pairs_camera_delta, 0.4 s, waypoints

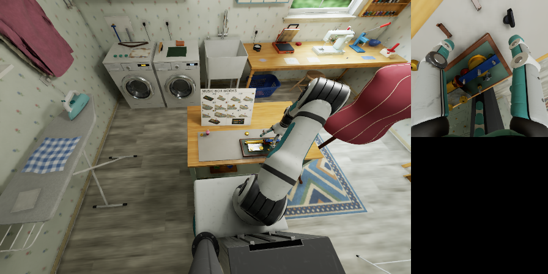R 501 9 993, 0 59 81, 6 80 -59, 145, tips 0 -83 149, 86 -28 147, 47 64 149, -47 64 149, -90 -29 145. Base. Camera 941, 1 -54 -84

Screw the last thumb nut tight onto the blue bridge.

position x=+0 y=-1 z=-1 grip=+13 thumb thumb_x=+0 thumb_y=-2 thumb_z=-2 index index_x=-2 index_y=+0 index_z=+0 middle middle_x=+5 middle_y=+7 middle_z=-2 ring ring_x=-5 ring_y=+7 ring_z=-2 little little_x=+6 little_y=+2 little_z=+2 | base forward=+0 left=+0 turn_left=+0.0
